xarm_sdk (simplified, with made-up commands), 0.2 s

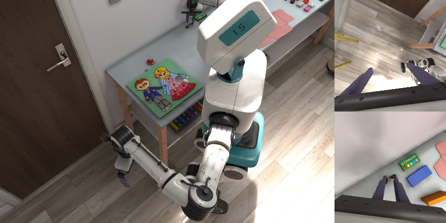R 397 -771 51, 10 -32 -94, -96 -29 0, 27. L 349 404 266, 0 0 -100, 0 -100 0, 128. Base. Camera 84 754 1304, 17 -52 -84, -96 -28 -2
right.set_servo_cartesian([397.0, -771.1, 50.8, 179.9, -19.7, -73.1])
right.set_gripper_position(180)
left.set_servo_cartesian([349.1, 404.4, 266.4, 180.0, 0.0, 0.0])
left.set_gripper_position(850)
base.move(0.0, 0.0, 0.0)

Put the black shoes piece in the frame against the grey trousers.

right.set_servo_cartesian([397.3, -770.7, 51.0, 180.0, -19.7, -73.2])
left.set_servo_cartesian([349.0, 404.5, 266.5, 180.0, 0.0, 0.0])
